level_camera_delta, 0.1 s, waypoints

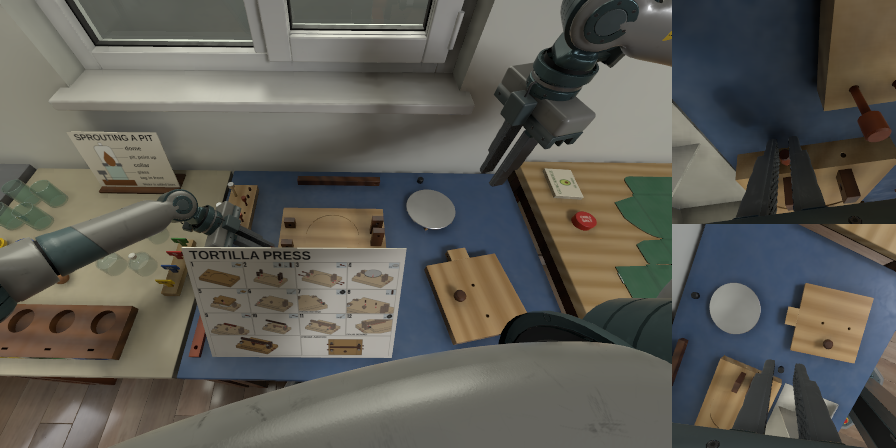R 289 392 364, 0 100 0, 25 0 -97, 23. L -191 719 378, 64 77 -2, 2 0 100, 13. Base. Head -14 57. Camera 740, 0 84 54, 100 0 0

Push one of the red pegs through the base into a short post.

R500500499500500500500 L511500500500501501487 B500500501 E502500
